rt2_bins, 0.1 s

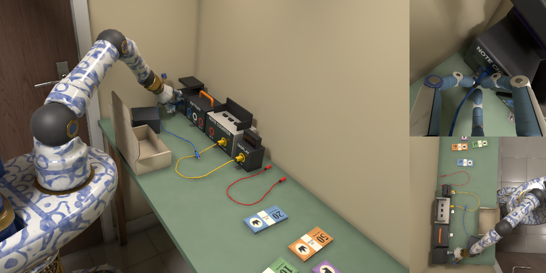R 762 203 45, 69 -4 -72, -3 -100 3, 16, tips 0 -17 132, 12 7 131, -15 8 132. Base. Camera -314 -730 745, 70 49 -52, 60 -80 6

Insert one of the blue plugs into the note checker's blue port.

0 128 128 128 128 128 128 218 128 128 128 129 129 128 128 128 128 128 128 128
